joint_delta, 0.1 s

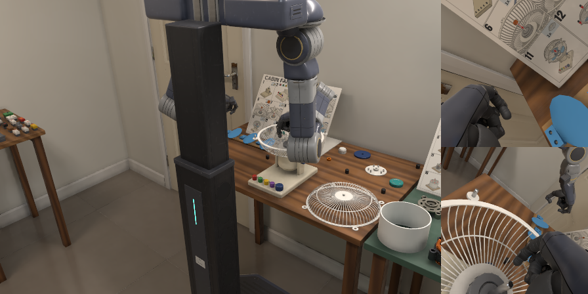R joints 82 5 -103 101 44 -83 -68, 323 -4 150, 0 8 -100, 0 100 8, 39, tips 7 10 123, 15 84 125, 6 44 74, -10 40 66, -21 39 60. L joints -78 -23 93 85 21 -46 -23, 443 442 96, 1 29 -96, -100 3 0, 27, tips 16 -18 106, 16 -76 107, 7 -44 74, -10 -40 66, -22 -39 59. Torso joints 757. Base. Camera -843 -822 811, 63 64 -44, 69 -72 -6

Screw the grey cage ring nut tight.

R538598390530561567558507t507493501i500500500m500500500r500500500l500500500 L500499501499503501499501t500500500i500500500m500500500r500500501l500499500 B500500500
